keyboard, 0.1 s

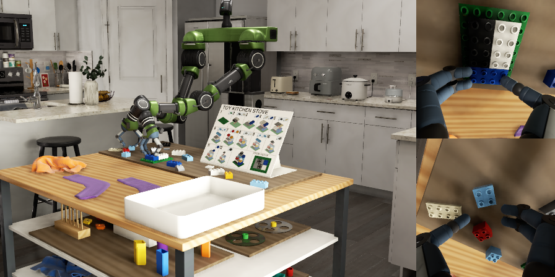R -408 504 2583, 0 100 0, 100 0 -6, 49, tips 0 -34 131, 12 32 131, -12 33 132. L -272 503 2345, 0 100 -3, 73 -2 -68, 44, tips 0 32 129, 12 -29 129, -12 -29 129. Base. Camera 1410, 0 18 98, 100 0 0

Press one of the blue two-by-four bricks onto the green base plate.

L> x15
